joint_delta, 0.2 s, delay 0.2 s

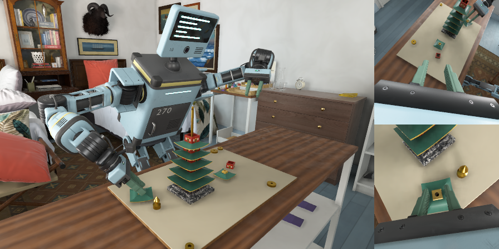R joints 90 83 -72 94 -56 56 -67, 502 -430 46, 31 58 -75, 88 -47 0, 34. L joints 144 49 -91 103 -61 62 -15, 533 122 314, 23 -63 -74, -94 -35 0, 37. Torso joints 363. Base. Camera 1113 -774 477, -72 64 -29, 66 75 2

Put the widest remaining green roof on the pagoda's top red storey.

R498502499502501496498493
